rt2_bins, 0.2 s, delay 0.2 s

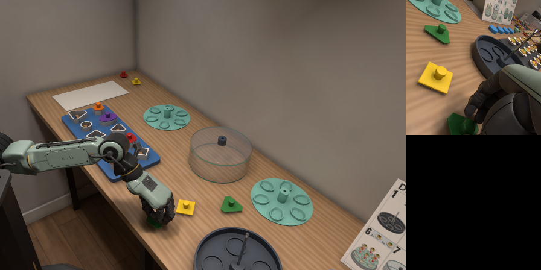R -46 -477 41, 0 0 -100, -57 -82 0, 28, tips 19 33 148, 31 80 150, 8 80 150, -13 48 80. Base. Camera -680 -408 812, 78 -23 -58, -21 -97 10

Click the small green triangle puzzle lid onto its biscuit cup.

0 128 128 128 128 128 128 216 128 129 128 128 126 128 128 126 128 128 128 128 128 128 128
